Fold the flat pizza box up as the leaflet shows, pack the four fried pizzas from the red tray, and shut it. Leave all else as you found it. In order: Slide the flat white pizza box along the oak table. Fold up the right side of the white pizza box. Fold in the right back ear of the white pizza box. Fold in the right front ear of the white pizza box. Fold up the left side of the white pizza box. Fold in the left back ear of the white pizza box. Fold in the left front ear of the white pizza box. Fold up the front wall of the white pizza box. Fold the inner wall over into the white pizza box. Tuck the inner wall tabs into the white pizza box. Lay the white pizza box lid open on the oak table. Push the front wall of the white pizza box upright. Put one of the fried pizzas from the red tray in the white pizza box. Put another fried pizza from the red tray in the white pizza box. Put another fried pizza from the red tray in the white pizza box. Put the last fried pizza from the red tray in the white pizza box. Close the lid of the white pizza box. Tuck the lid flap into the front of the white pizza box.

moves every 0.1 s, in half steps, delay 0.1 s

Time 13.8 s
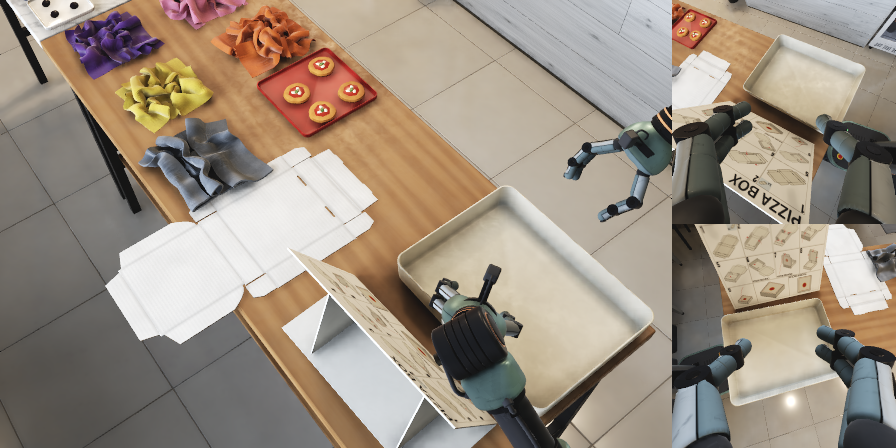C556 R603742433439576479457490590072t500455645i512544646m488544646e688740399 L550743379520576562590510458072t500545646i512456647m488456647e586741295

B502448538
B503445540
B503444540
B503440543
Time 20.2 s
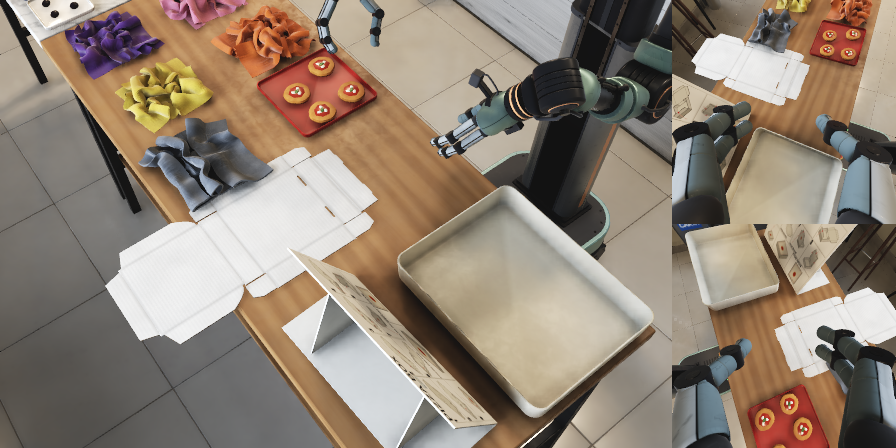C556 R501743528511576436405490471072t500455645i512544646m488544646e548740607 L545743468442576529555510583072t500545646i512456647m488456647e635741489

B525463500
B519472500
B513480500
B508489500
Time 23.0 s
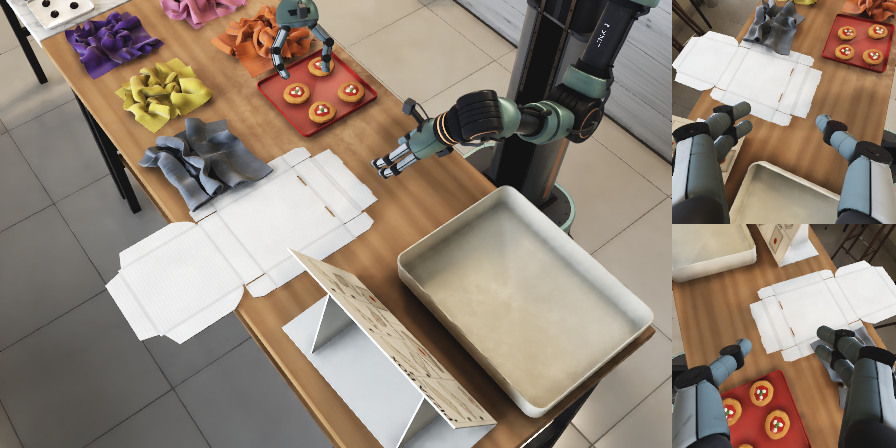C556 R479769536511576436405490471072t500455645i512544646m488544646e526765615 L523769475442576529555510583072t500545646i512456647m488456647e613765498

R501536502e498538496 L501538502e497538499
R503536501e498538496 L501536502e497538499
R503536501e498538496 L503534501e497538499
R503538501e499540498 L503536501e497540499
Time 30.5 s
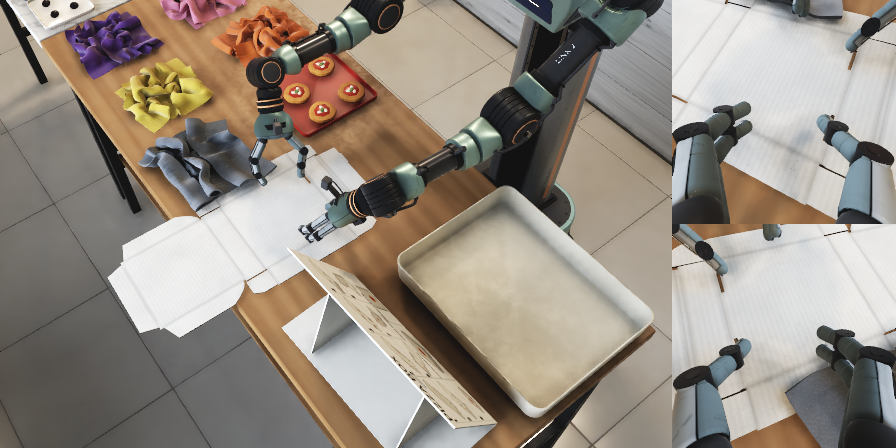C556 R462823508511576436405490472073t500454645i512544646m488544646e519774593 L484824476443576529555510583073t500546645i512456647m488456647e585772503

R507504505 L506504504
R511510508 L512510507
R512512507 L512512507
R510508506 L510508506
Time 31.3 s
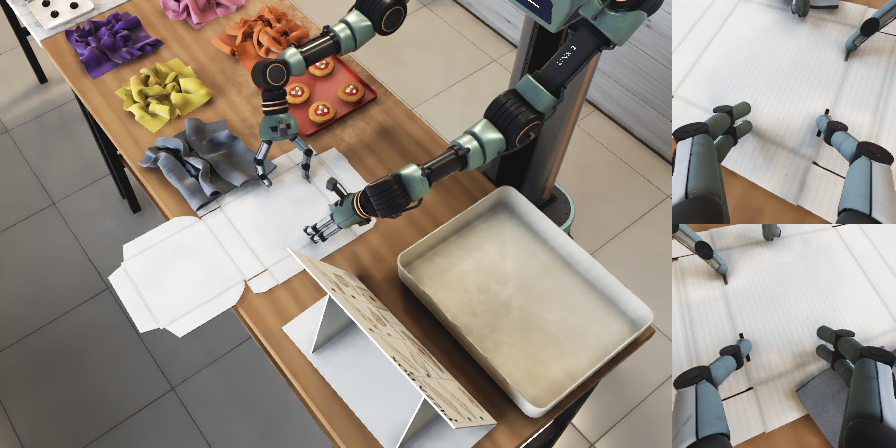C556 R465827509511576436405490472072t500455645i512544646m488544646e523778595 L487827478442576529555510583072t500545645i512456647m488456647e588776505

hold
hold
Rt500498501 L503502501
Lt500502500
R508502503m500500501 L508502503
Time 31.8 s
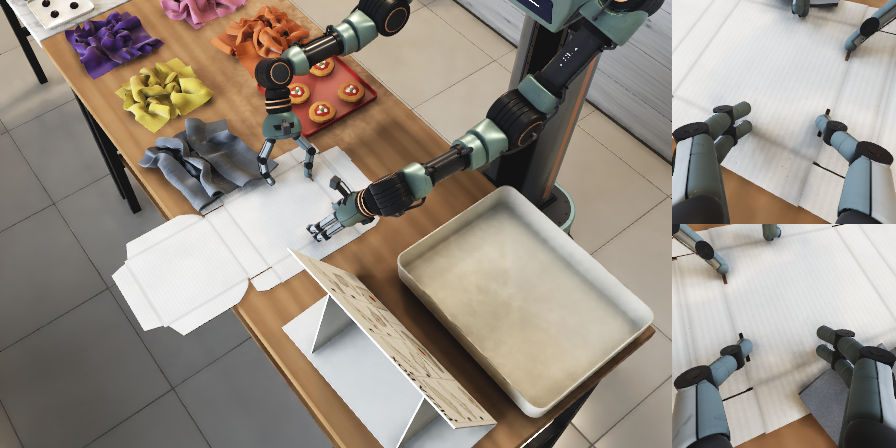C556 R466827510511576436405490472071t500456645i512544646m488544646e524778596 L488827479442576529555510583072t500544645i512456647m488456647e589777506

R532502511 L532502511500498500500
R556504519t500497500 L557502521
R568504525500498500500m500499500 L571502528502498499500t500503501
R570504526 L572502529502498499500
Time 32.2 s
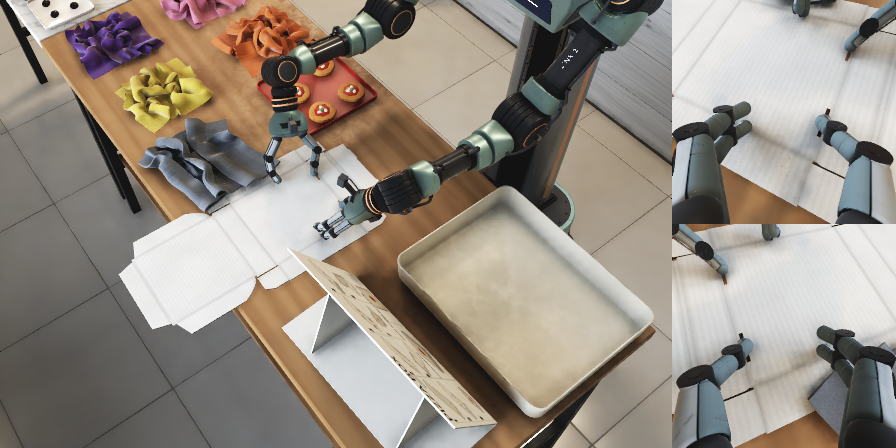C556 R474827513511576436405490472071t500456646i512544646m488545647e532786600 L496827482442576528554510584072t500544645i512456647m488456647e598786511

R567504528502496499500t500497500m500499500 L568502529t500503500
R566504530t500497500 L565504533
R563504534m500499500 L564504536500498500500
R565504537t500497500 L565502537t500503500
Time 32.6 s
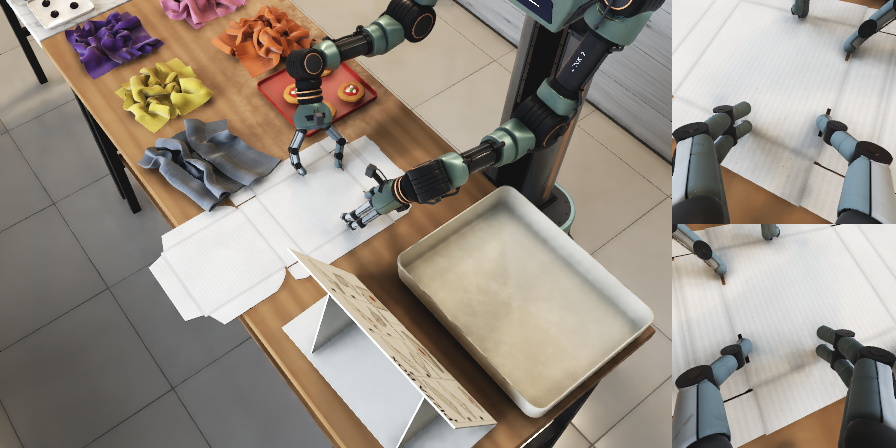C556 R486827518511576436405489470072t500455646i512544646m488544647e542791604 L508827487441576528553510584072t500545646i512456647m488456647e607792517

R562504541 L562502541
R560504542 L560502542
R560504542t500497500 L559502545
R561504544 L559502545
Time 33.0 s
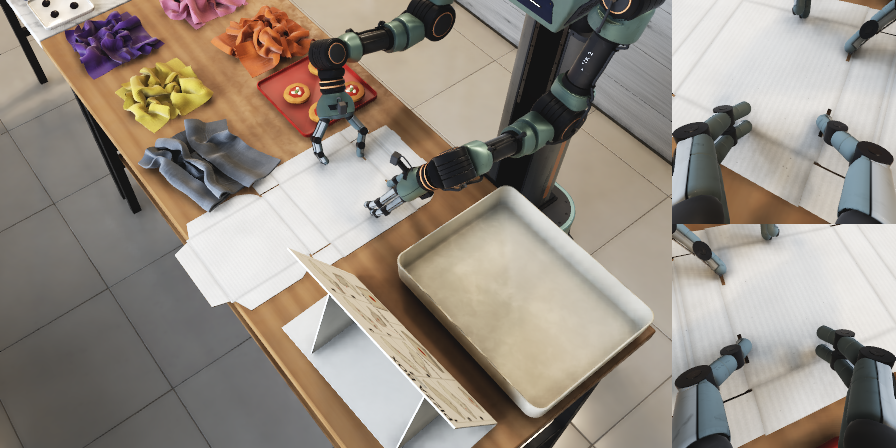C556 R498827526512576436405489470072t500455646i512544646m488544647e555796610 L522827496441576527552510585073t500545646i512456647m488455647e619797527

R555504540 L553502541
R547504533 L545502534
R535504525 L533502526
R521504516 L521502516
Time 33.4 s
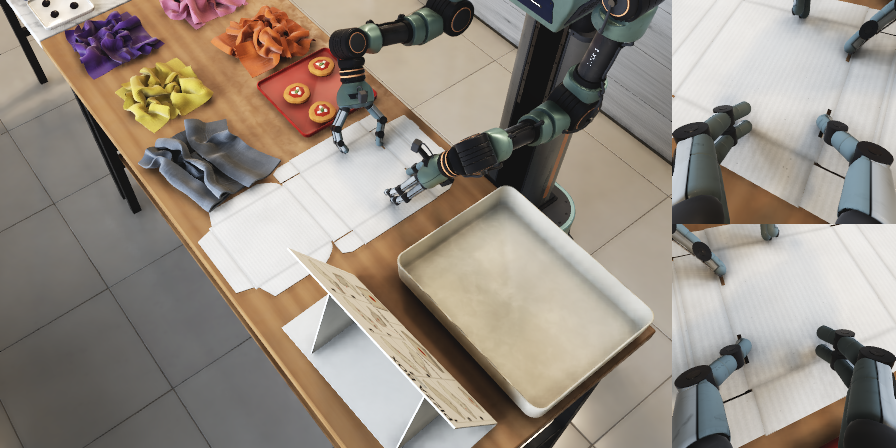C556 R510827534512576436405489470073t500454646i512544646m488544647e567798616 L533827504441576527552510585073t500546646i512456647m488455647e629798536

R511504508 L511502508
Rt500498499
Rm500501500 L501502502
hold
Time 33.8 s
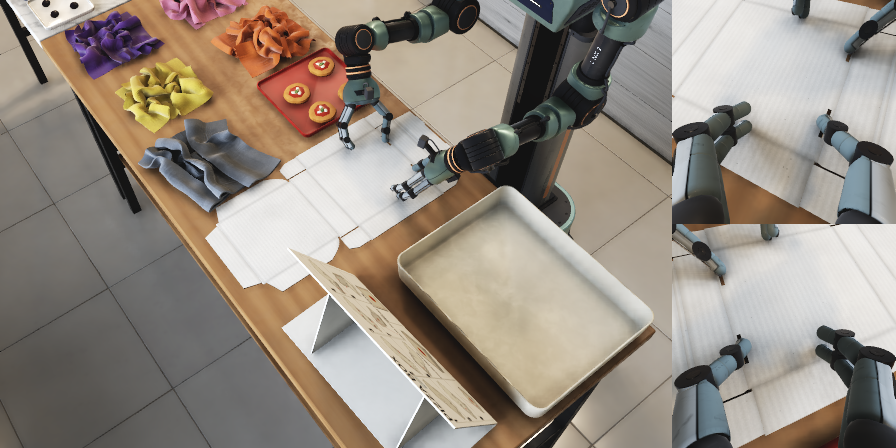C556 R512827536512576436405489470073t500454645i512544646m488544646e569798618 L535827506441576527552510585073t500546646i512456647m488456647e631798538

R503504501t500498500
R502504499 L500502500
R499504498 L497502499 B498500500
R496504497 L495502498 B497500500
R496504495 L494502496t500501499 B495500500
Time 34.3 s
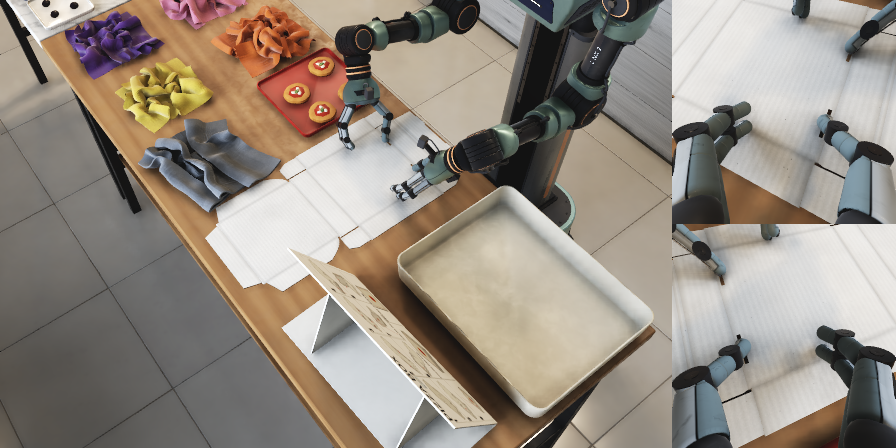C556 R512827536512576436405489470073t500454645i512544646m488544646e569798618 L535827506441576527552510585073t500546646i512456647m488456647e631798538

R493504495 L491502495 B494500500
R490504494t500499501m500501501 L490502494 B493500500
R489504492 L488502493t500501500 B492500500
R487504491 L485502492m500501500 B491501500
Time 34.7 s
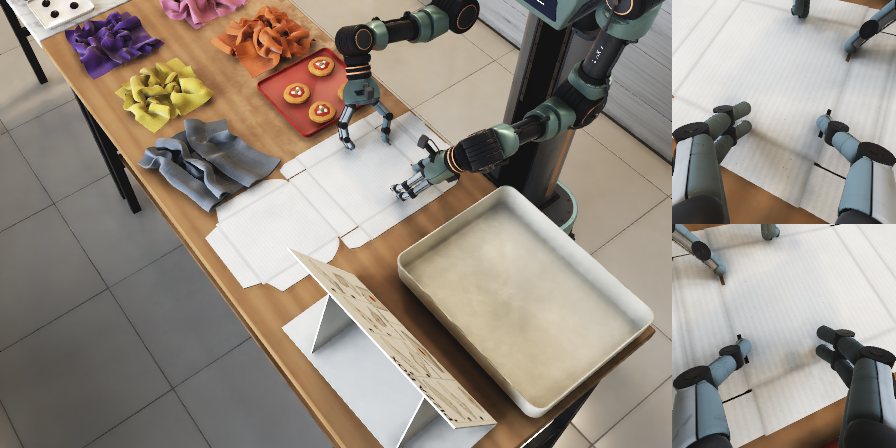C556 R512827536512576436405490470072t500455646i512544646m488544647e569798618 L535827506441576527552510585073t500546645i512456647m488455647e632798538

R486504489 L484502490 B490501500
R485504487 L483502488 B489500500
R481504485 L481502485t500501501 B488500500
R480504485 L480502485 B487500500
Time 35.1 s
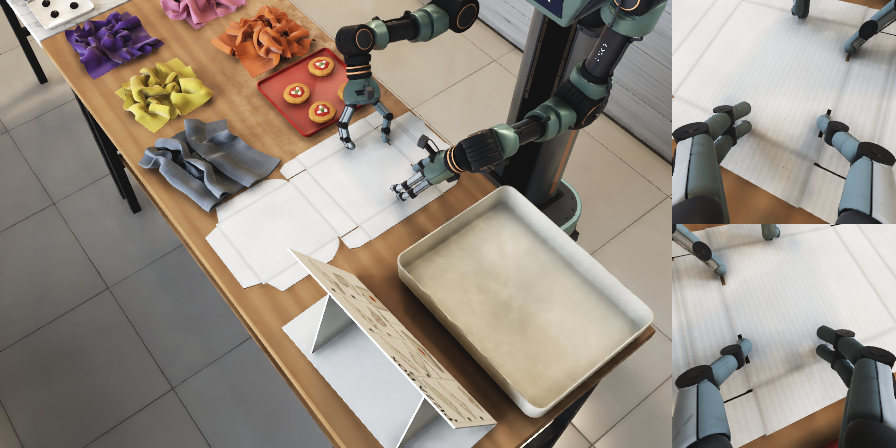C556 R512827536512576436405490470072t500455646i512544646m488544647e569797619 L535827506441576527552510585073t500546645i512456647m488455646e632798537

R479504484500498500500t500498500 L479502484 B487500499
R479504484 L477502485m500502500 B486500499
R474504484 L474502484 B485501500
R474504484 L474502484 B484501500
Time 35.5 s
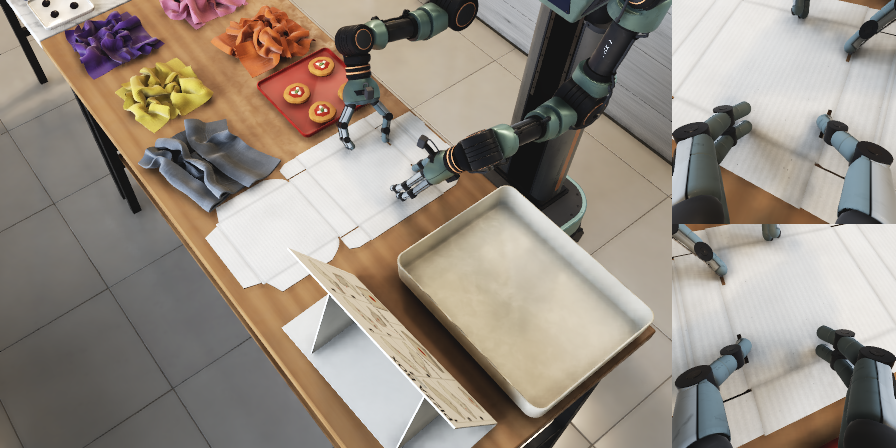C556 R512827536512576436405489469073t500454646i512544646m488544647e568797620 L535827506441576528552510585073t500546646i512456647m488456646e632797537

R476504483 L473502482 B484500500
R476504483 L475502481 B484500500
R473504482 L473502482 B483500500
R473504482 L473502482m500501501 B483501500
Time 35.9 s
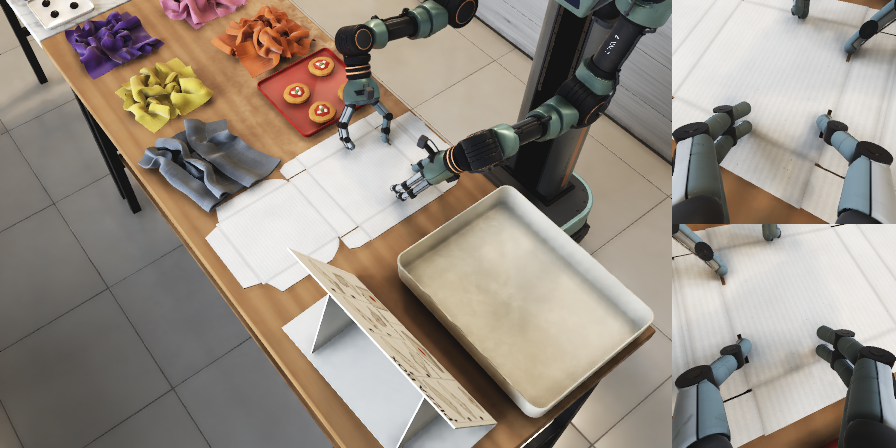C556 R512827536512576436405489469073t500454646i512544646m488544647e568795621 L535827506441576528552510585073t500546646i512456647m488456646e633795536

R473504482 L474502484 B484501500
R473504482t500498499 L473502482 B483500500
R473504482 L473502480 B483500500
R473504482m500500499 L473502482 B484500500
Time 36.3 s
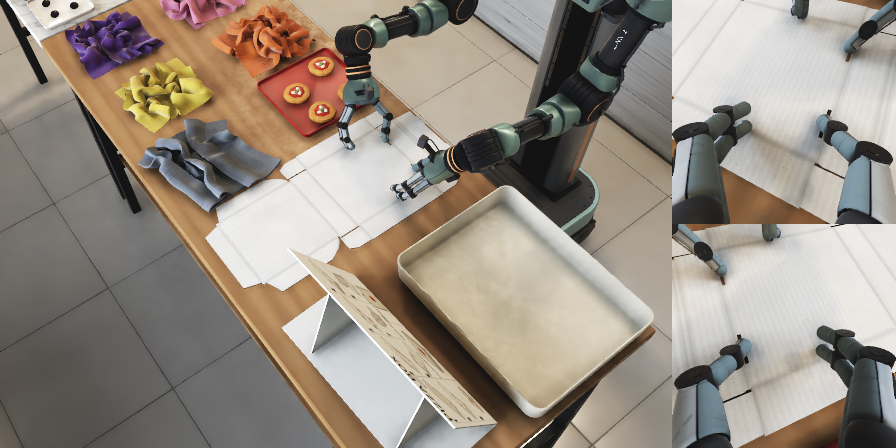C556 R512827536512576436405489469073t500455645i512544646m488545647e568793621 L535827506441576528552510585073t500546646i512456647m488456647e634794536

R473504482 L473502482t500501499 B484501499
R474504484 L473502482 B484500499
R475504485 L476502483 B485500500
R478502486t500499501m500500501 L477502485t500499500 B486500500
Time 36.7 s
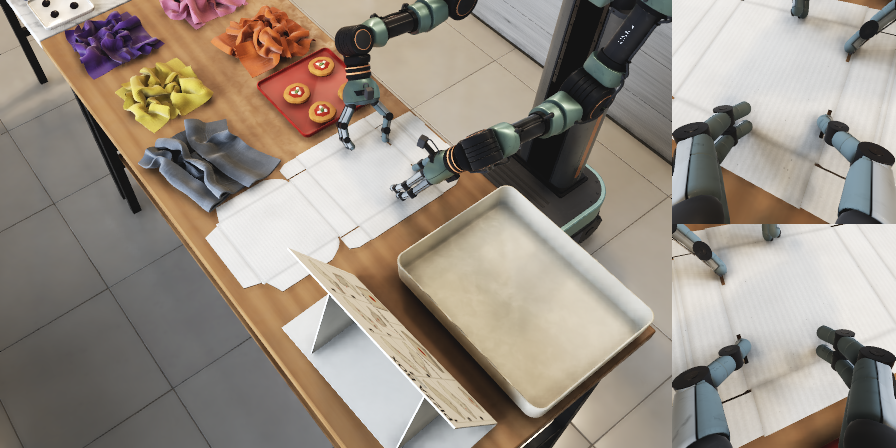C556 R512827536512576436405489469073t500454645i512544646m488545646e568790622 L535827506441576528552510585073t500546645i512456647m488456647e634791536

R478502486 L478502486 B486501500
R479504488 L478502486 B487501500
R480504487 L480502487 B487500500
R483504488 L482502486 B488500500
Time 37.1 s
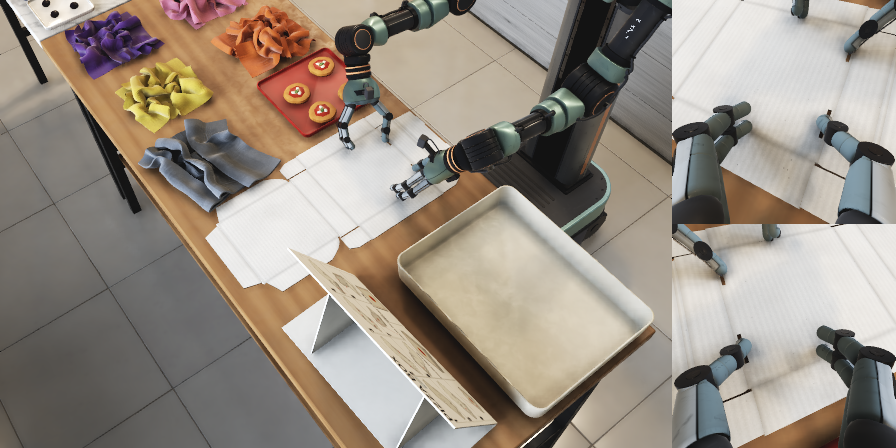C556 R512827536512576436405489469073t500454646i512544646m488545647e568786623 L535827506441576527552510584072t500545645i512456647m488456647e635787536

R484504490 L484502490m500501500 B490500500
R485504492m500499500 L484502490 B491500500
R488504493 L487502491 B491500500
R488504494 L488502493 B492501500
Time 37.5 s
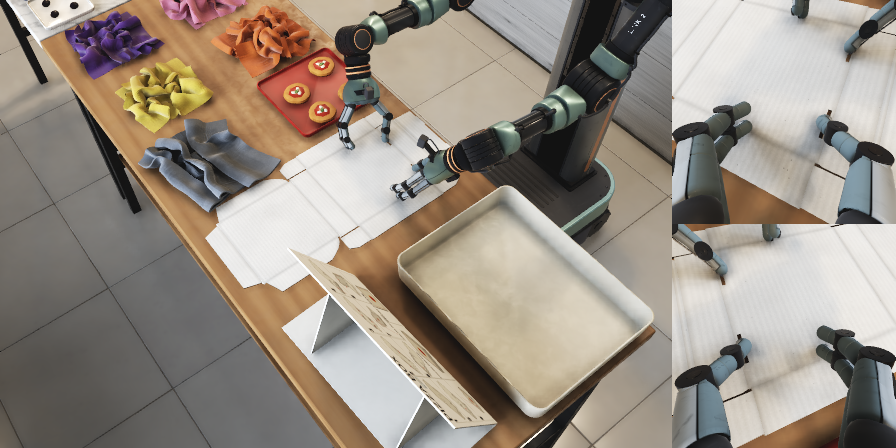C556 R512827536512576436405489469073t500455646i512544646m488545647e568783623 L535827506441576527552510585072t500545645i512456647m488456647e635784536

R491504495 L491502495 B494500500
R494504496 L494502496 B495500499
R495504498m500499500 L494502496m500502500 B496500500
hold
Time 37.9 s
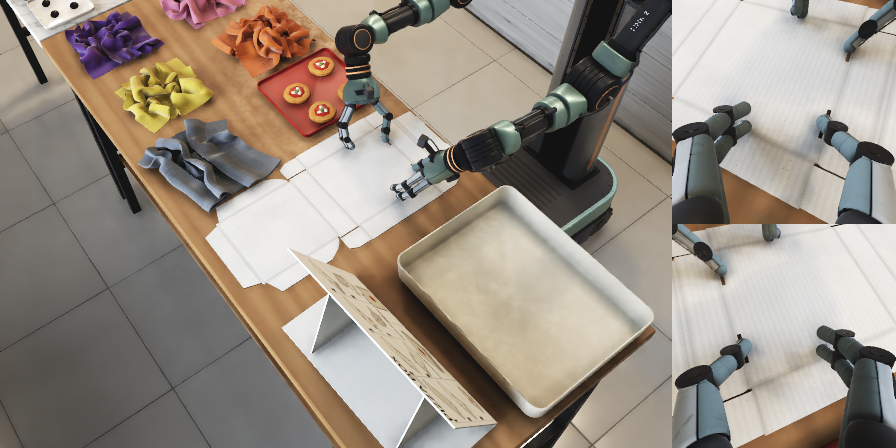C556 R512827537512576436405489470073t500455646i512544646m488545647e568781623 L535827506441576527553510584073t500545645i512456647m488455647e635783536

hold
R501504502
Rm500498500
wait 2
R524500517500500500500 L524500517500500500500
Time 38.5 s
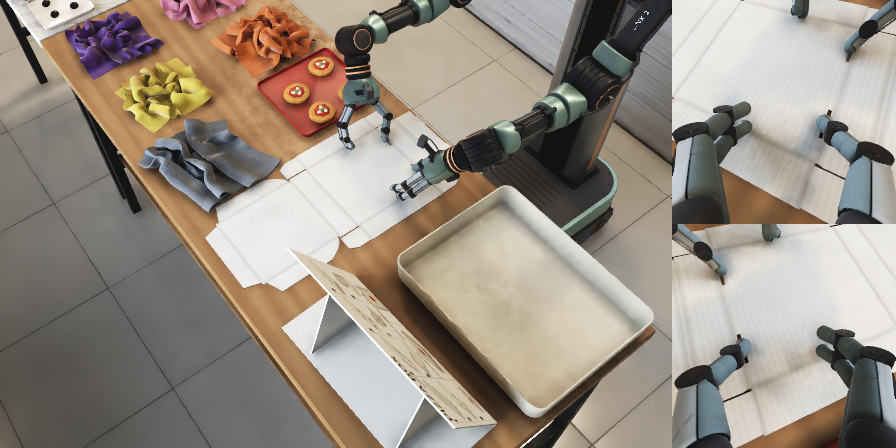C556 R512827536512576436405489469073t500454646i512544646m488544646e568781623 L535827506441576527552510584072t500545645i512456647m488456646e635783536

R548500535t500499499 L548502535
R561502544 L559502545
R561502544 L559502545
R559502543m500500501 L559502543t500503501
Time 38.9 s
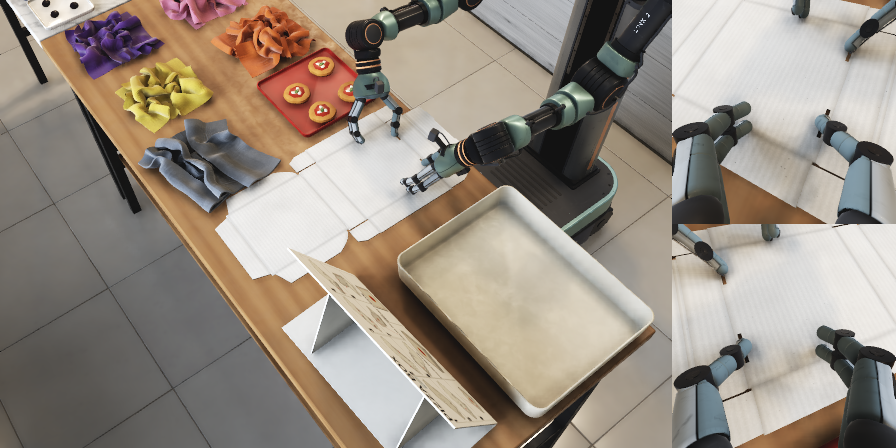C556 R520827542512576436405489470072t500455645i512544646m488544646e576788628 L543827512441576527552511585071t500544645i512456647m488456647e643789542

R558502541 L559502543
R558502541t500498501m500501500 L557502544
R558502541 L556502542t500504500m500499500
R554502538 L552502539
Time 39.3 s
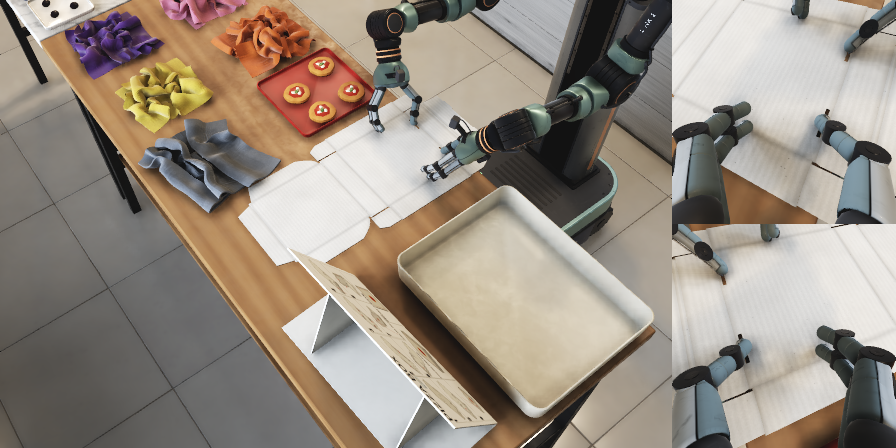C556 R532827551512576436405489470072t500455645i512544646m488544647e588794635 L555827520441576527552511585070t500544646i512456647m488457647e653795551

R545502534 L545502534t500504500
R534502524 L532502525
R520502515 L520502515m500499500
R510502506
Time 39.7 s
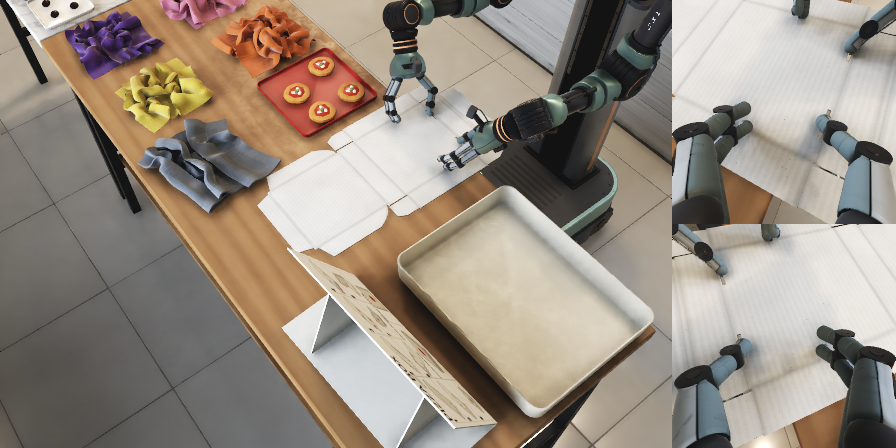C556 R541827558512576436405489470073t500454646i512544646m488544647e598797641 L564827527441576527552510585072t500545646i512456647m488456647e661797558

L504502503t500503500
Lm500499500
hold
R503500501
R503490501 L501490502t500504499
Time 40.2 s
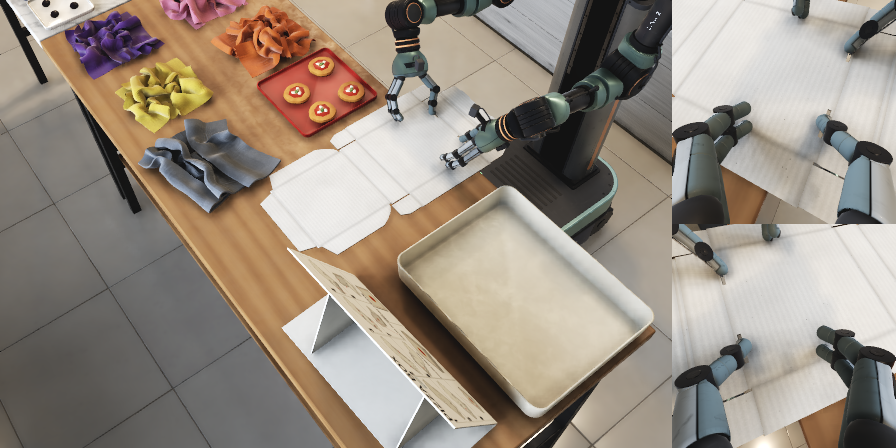C556 R542827558512576436405489470073t500455646i512544646m488545647e599797642 L565827528441576527552510585072t500545646i512456647m488456647e662797559

R500478500t500498500i500501500 L498478501500502500500t500505499i500498500m500497500
R495468504494496505500m500501500 L486472503502508504500t500503500m500498500
R493468512488490512500t500499500i500503500m500502500 L472474507504516505500i500496500m500496500
R491474522484484517500 L458482509507522505500
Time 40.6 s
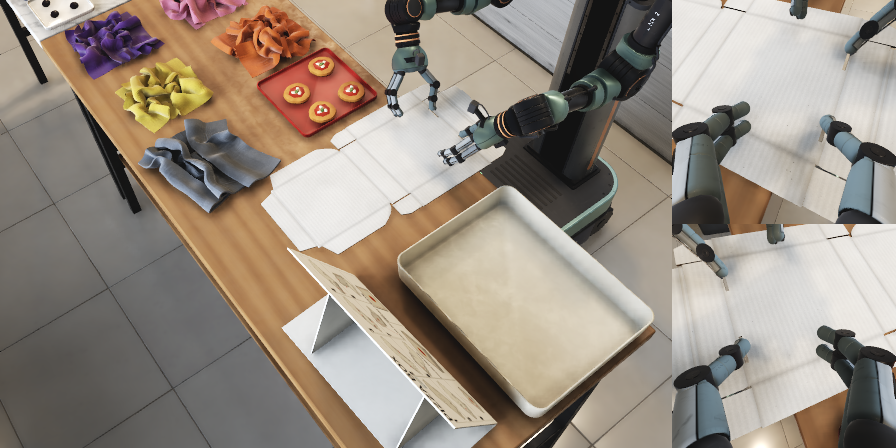C556 R542822559511575434406486468075t500453646i512544646m488545647e598797642 L563823528441575531556510582078t500550645i512455647m488454647e661797558

R488482526480482519500t500498500i500503500m500503500 L451492513508526507500t500502500i500495500m500496500
R486486527481480520500 L449498514509528509500m500497500
R486484527481480520500t500497500i500503500m500503500 L450502511511526508500t500503500i500496500m500497500
R486484527479480521500 L453506509511524508500t500503500i500497500m500497500
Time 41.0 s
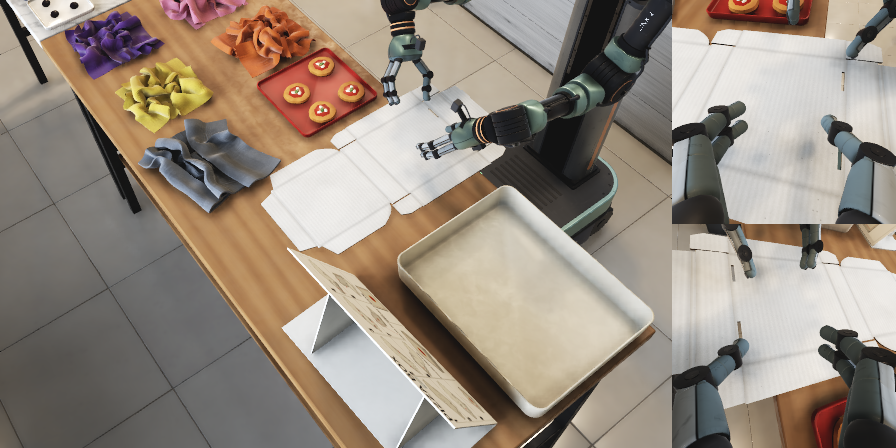C556 R539818564511567426415468458079t500451646i512547646m488547647e595798652 L552822531445569547571508570084t500551645i512450647m488450647e650794551

R484488528479480521500t500497500i500504500m500503500 L460510508508522507500m500497500
R483494528479480521500 L477518507504514505500
R481496529479478521500t500497500i500503500m500503500 L493524503
R481498529479478521500i500502500m500503500 L503526501
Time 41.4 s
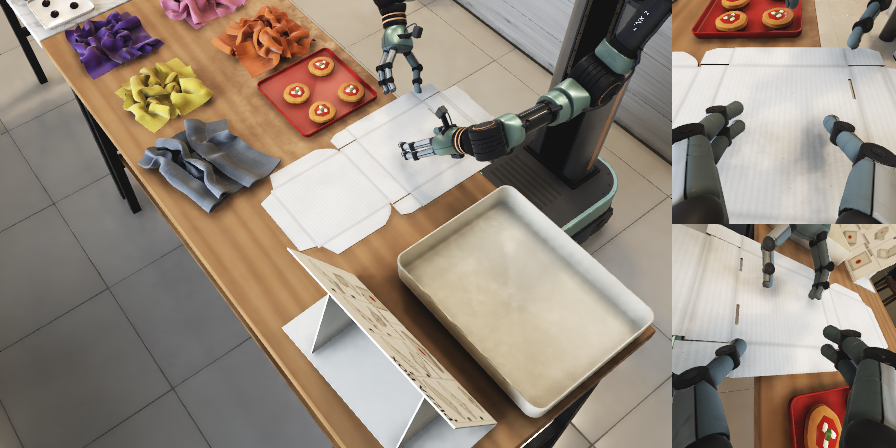C556 R535816570513556418429448453085t500448646i512551647m488550647e589796665 L545825533450564558579508560089t500553645i512448647m488447647e640788544

R481498529479480521500t500497500i500503500m500503500 L504522500498498501500
R483504528479484521500i500502500 L504524500
R485510525478486524500i500502500m500502500 L504532500
R489516523479488526500 L504532500
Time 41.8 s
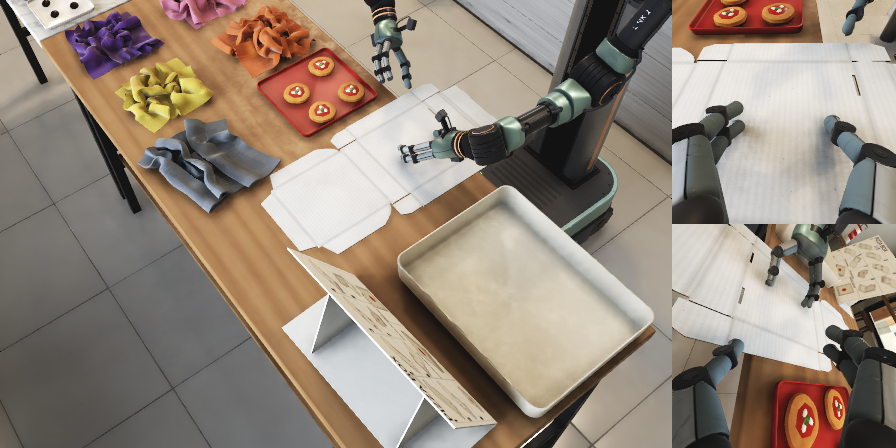C556 R531816577517544412448428454091t500445646i512553647m488553647e584793677 L544827533449563558579508561090t500554645i512448647m488447646e640788543

R494522521480492527500t500499500 L504532500496500500500
R503524507484496526500i500501500
R509522496486496522500 Lt500499501
R509516491490498516500
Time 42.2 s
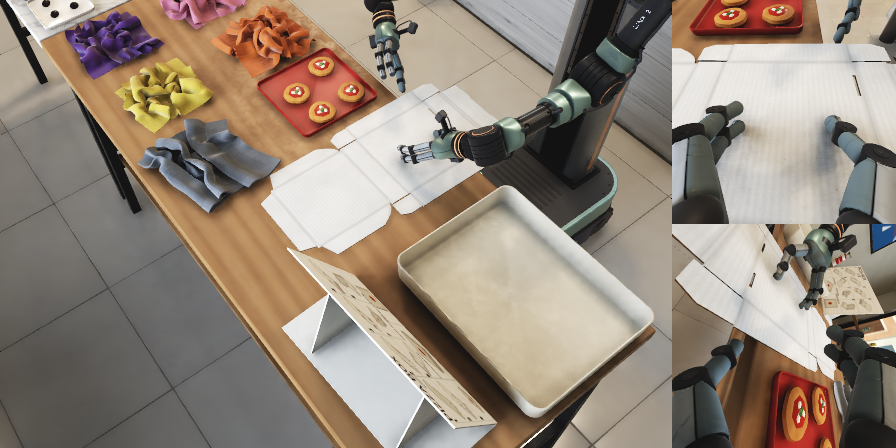C556 R531821579513535407466414463092t500445646i512554647m488554647e587793680 L544827533449563558579508561090t500555645i512448647m488448646e640788543

R505510493495498509500
R503504496497498504500 L505532502
R499502498
Lt500498502m500499501
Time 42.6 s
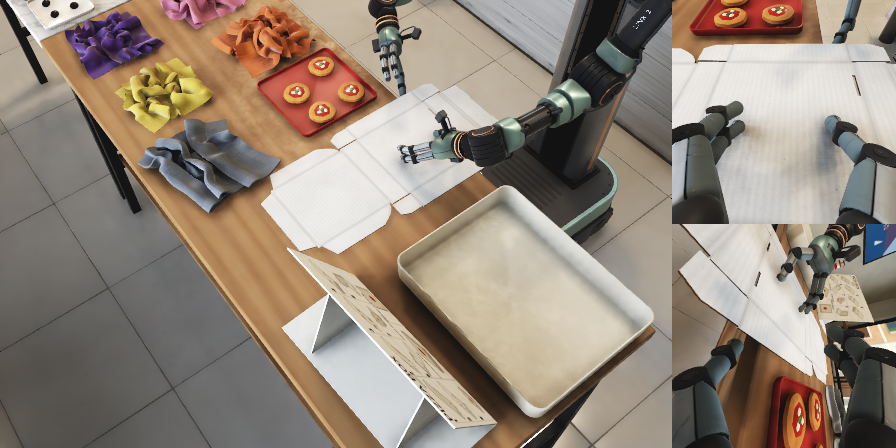C556 R532822579513532406470411465092t500445646i512554647m488554647e588793679 L544827533449563559579508561090t500555645i512448647m488448646e640788543

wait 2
Lt500498501
hold
Lt500497501m500498501
R496502497
R495504494 Lt500497500m500498500
hold
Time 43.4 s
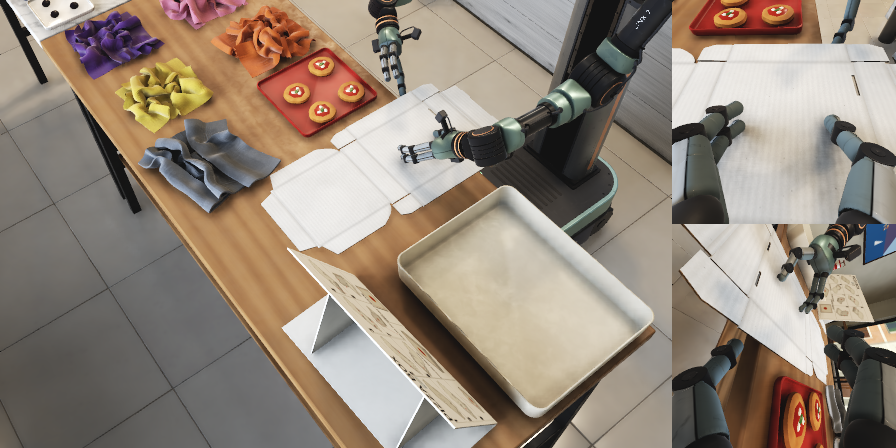C556 R532822579513532406470411465092t500445646i512554647m488554647e588793678 L545827533449563559579508561090t500554646i512448647m488447647e640788543

hold
hold
R515498484493502503500
R530494470488504508500
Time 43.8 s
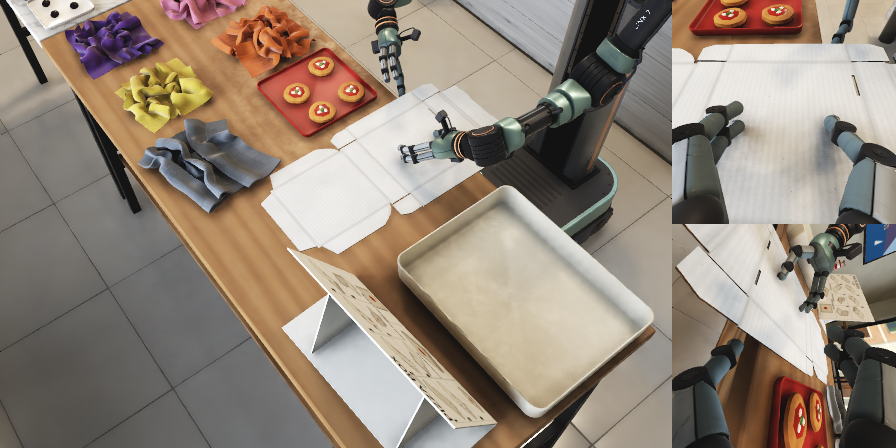C556 R533822577512531406471410467093t500445646i512554647m488554647e590794678 L545827533449563559579508561090t500554645i512448647m488447647e640788543

R528478475490504507500
R514460487491502504500 Lt500497501
R510456488495500503500
R514456478496502500500t500504500
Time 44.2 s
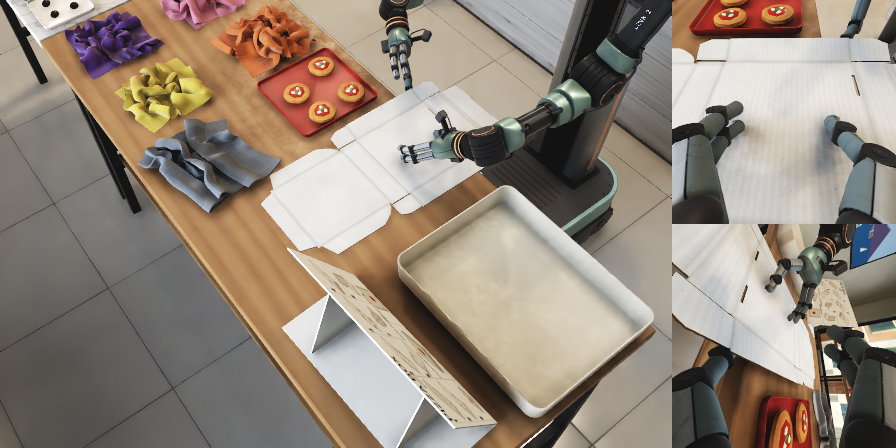C556 R537816574509526404475407473098t500439645i512554647m488554647e595795678 L544827533449563559579508561090t500555645i512448647m488447646e640788543

R519462466496506495500t500507501
R524472457496508491500t500510501m500501500
R521488452497510484500t500511502 Lt500496501
R515502453498514477500t500512502
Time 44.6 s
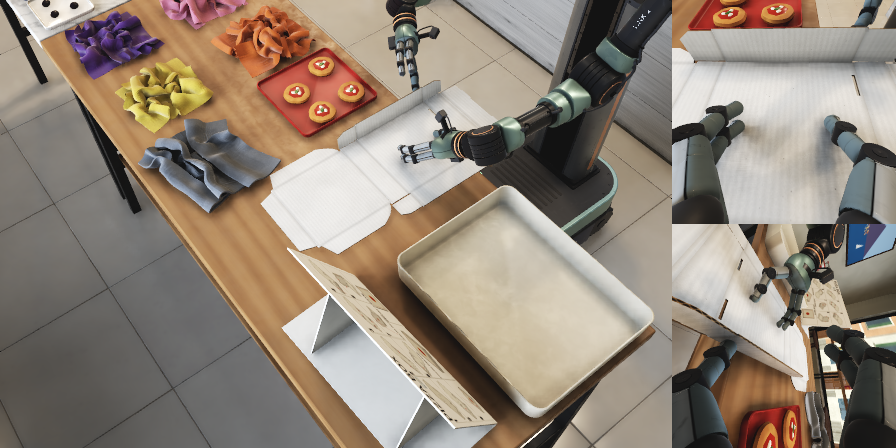C556 R541811568505525403470408475100t500437644i512554647m488554647e600797673 L545827533449563559579508560090t500554645i512448647m488447646e640788542

R509504464t500513502
R504504480497506490500t500508501
R494502492
R483498497501506493500t500499500
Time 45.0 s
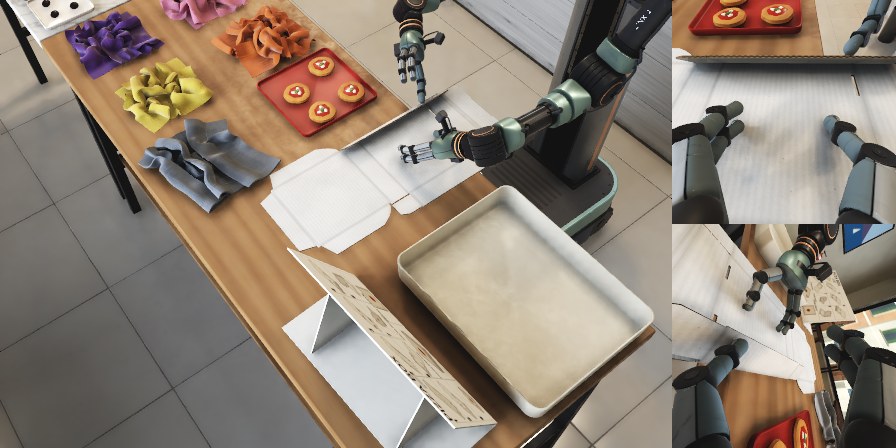C556 R542811564502524403462410477086t500451646i512554647m488555647e603798669 L545827533449563559579508560090t500554645i512448647m488447646e640788543

R461488497512514483500t500497500
R445480491522522476500t500494500i500501500m500501500 Lt500497502
R446476480532526475500t500494500
R457476470539528475500t500494500
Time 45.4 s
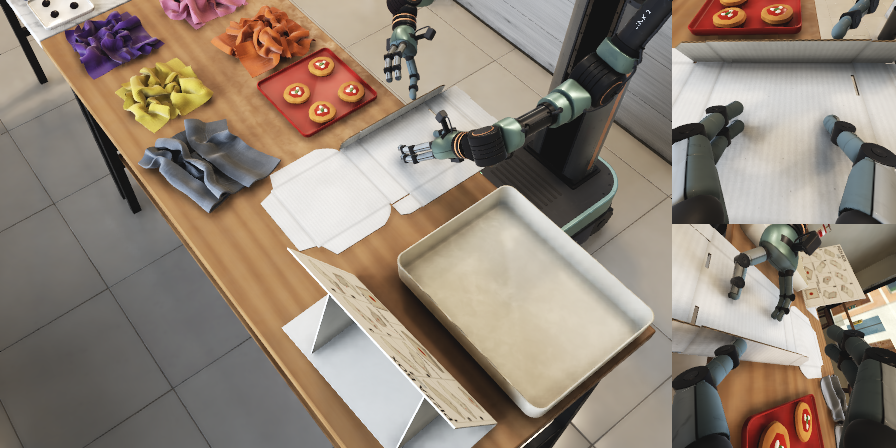C556 R534808563495535407449419472090t500448646i512555647m488555647e599798667 L545827533449563559579508560090t500554646i512448647m488447647e640788542

R458484463544532472500t500495500i500501500 Lt500497501
R458500463547534473500m500501500
R454508465546534471500t500499500i500501500
R452514465546534471500i500501500m500501500 Lm500499501
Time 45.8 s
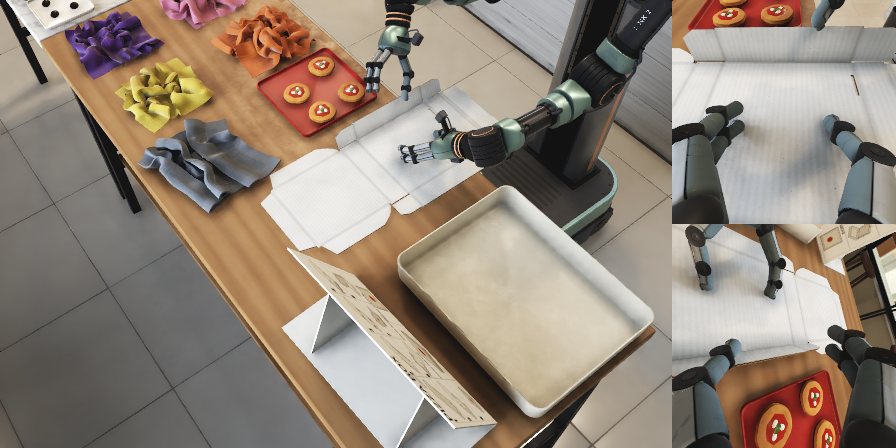C556 R525806556486565426427442464096t500442646i512555647m488555647e593797646 L545827533449563559580507560090t500554646i512448647m488447647e640787542

R448518465545536469500 Lt500497500
R443522465545536469500t500499500i500501500m500501500
R452524470541538471500i500501500 Lm500499500
R463528474539542475500m500501500
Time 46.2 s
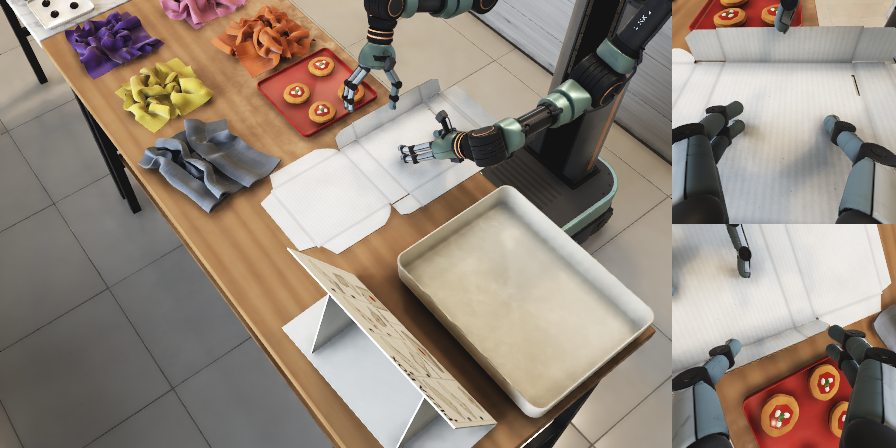C556 R513812549489591459406477475097t500442646i512556647m488556647e578784619 L545827533449563559579508561090t500554645i512448647m488447647e640788543

R473536477535542476500i500501500 Lm500499500
R483540479529538477500
R498542481517526476500
R510538484504514476500
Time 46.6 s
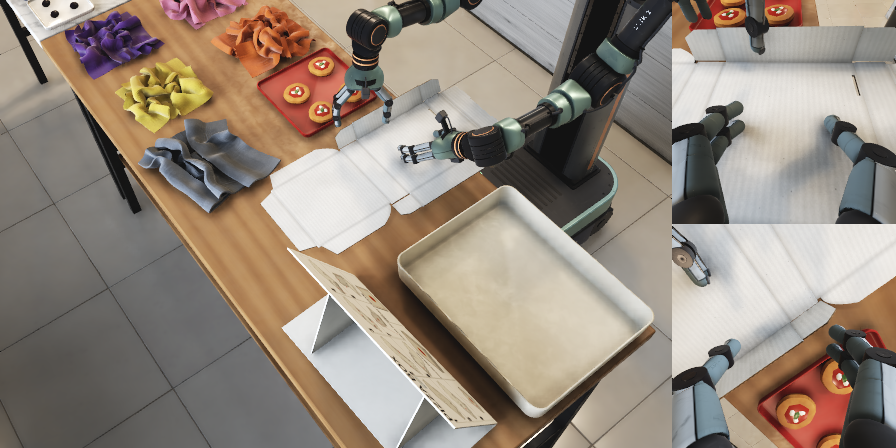C556 R509819545496598481400496497098t500442646i512557647m488557647e570774610 L545827533449563559579508561090t500554645i512448647m488447647e640788543

R517518481486498476500
R519490475473482477500
R520476473472480483500i500499500 Lm500499500
R528476471473486486500t500501500i500500499m500499500 Lt500496501
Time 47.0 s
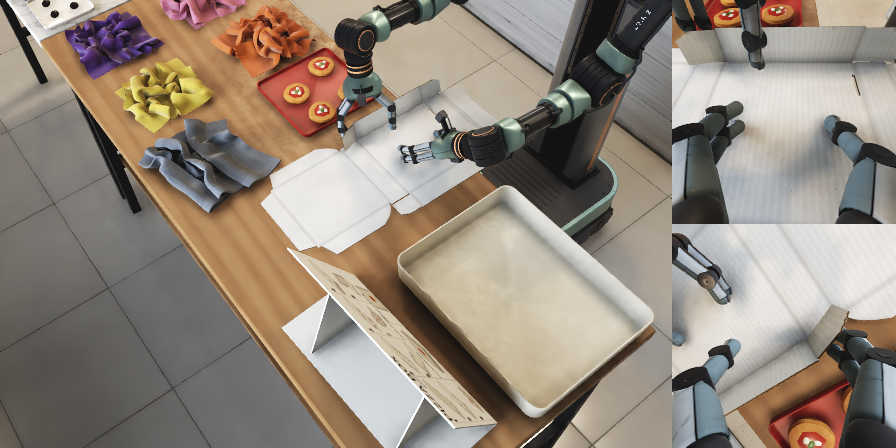C556 R513820540514594470401512492099t500442646i512558647m488557647e564769610 L545827533449563559579508561090t500554645i512448647m488447647e640788543

R533482486479494488500t500504500i500497500m500498500
R536484505481498489500t500511500i500492501m500493500
R530492525485500492500t500518500i500487502m500486501
R519500540489502496500t500520499i500484501m500482501
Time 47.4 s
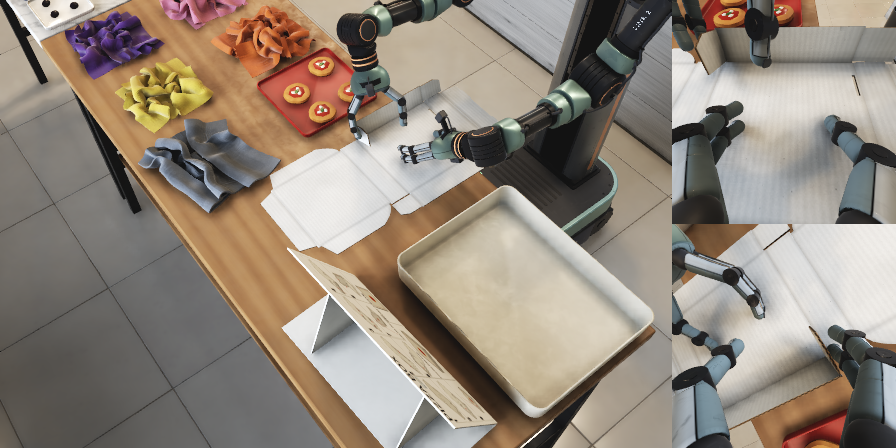C556 R521816538523587457403518485089t500449646i512554647m488556647e566774614 L544827533449563559579508560090t500555645i512448647m488447646e640788543

R508512543t500493499i500503499m500501499
R499520545498500501500m500507499
R496520533499496503500i500509499m500511499
R496514520500494504500m500508499 Lt500496502m500499501
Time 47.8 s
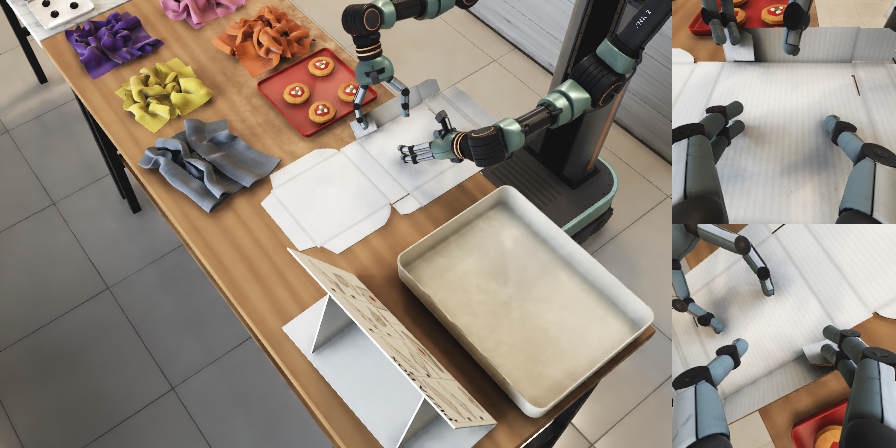C556 R523819548523585453403517484089t500447645i512553647m488553647e571783623 L545827533449563559579508560090t500554645i512448647m488447646e640788543

R495508509t500498500m500506499
hold
R496504502500500500500 Lt500496501
R497502499
